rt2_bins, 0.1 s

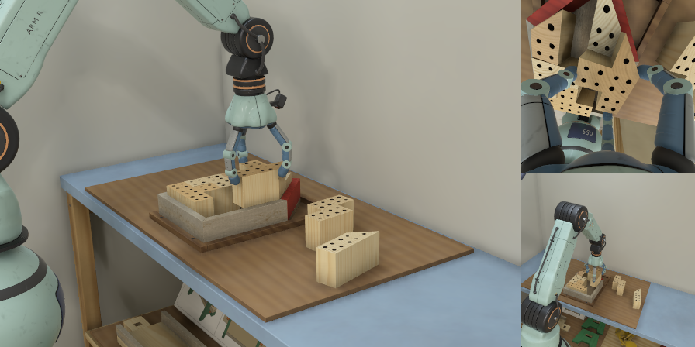R 470 52 118, 0 0 -100, -7 -100 0, 89, tips 0 -54 147, 47 25 147, -45 24 147. Base. Camera -122 -1272 576, 40 87 -31, 90 -43 -4

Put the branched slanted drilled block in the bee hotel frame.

0 128 128 126 128 128 128 122 128 128 128 128 128 128 128 128 128 128 128 128
